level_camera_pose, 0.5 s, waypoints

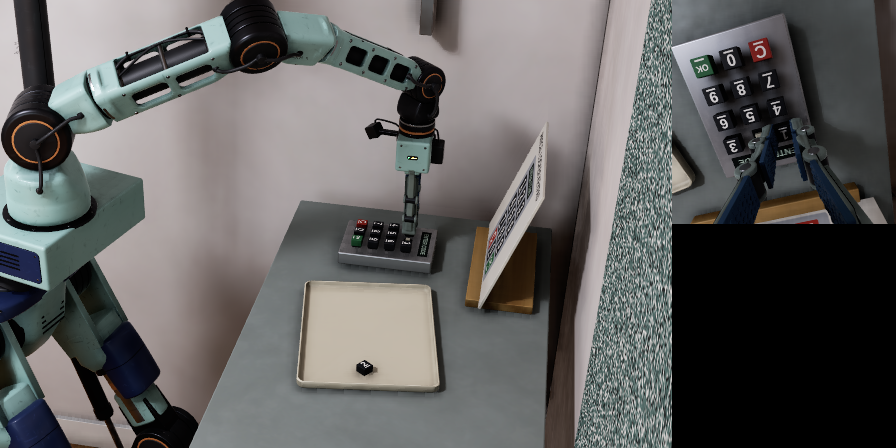R 166 1010 1808, 0 100 1, 17 -1 99, 18. Base. Camera 1067, 1 49 87, 100 -3 0
R542753702500600501517499599018 B500500500

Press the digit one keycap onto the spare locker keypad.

R542753702500600501518499598033
